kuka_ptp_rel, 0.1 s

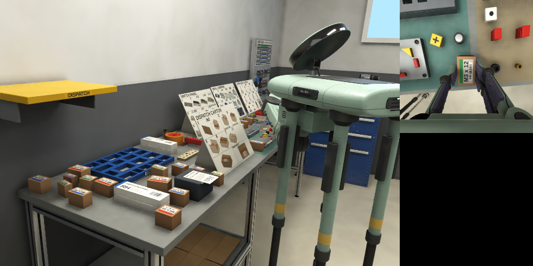R joints 14 106 98 48 85 95 -91, 795 -395 51, 18 11 -98, 50 -86 0, 35. Torso joints 592. Base. Camera -833 983 553, 87 -42 -26, -43 -90 4

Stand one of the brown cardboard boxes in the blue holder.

PTP_REL {A1 0.81, A2 0.86, A3 -0.22, A4 -1.67, A5 -0.28, A6 1.10, A7 0.93}
GRIP(27.1)
